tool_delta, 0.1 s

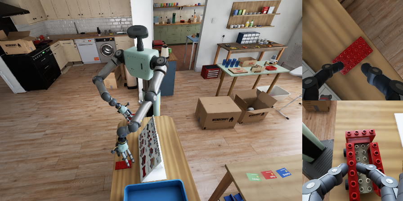R -229 957 1015, 64 76 7, 17 -5 -99, 9, tips 0 -15 144, 23 89 140, 0 11 146, -23 89 140. L -252 954 557, -16 97 -20, -79 0 62, 29, tips 0 24 144, 23 -103 129, 0 -23 146, -23 -103 129. Base. Camera 1883, -2 61 79, 100 3 0

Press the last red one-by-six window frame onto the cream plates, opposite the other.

R497500503500500500491t500524487i500500500m500464477r500500500 L500500500500500500499t500500500i500500500m500500499r500500500 B500500500
